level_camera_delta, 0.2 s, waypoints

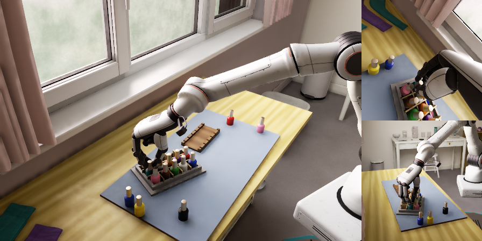R -76 697 825, 0 100 -1, -98 1 22, 6, tips 21 51 177, 34 80 178, 9 76 178, -14 61 79, -31 60 72. Camera 782, 2 54 84, 100 -3 0

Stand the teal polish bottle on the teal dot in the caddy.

R500500500500502500503t500499500i500501500m500503500r500500500l501500500
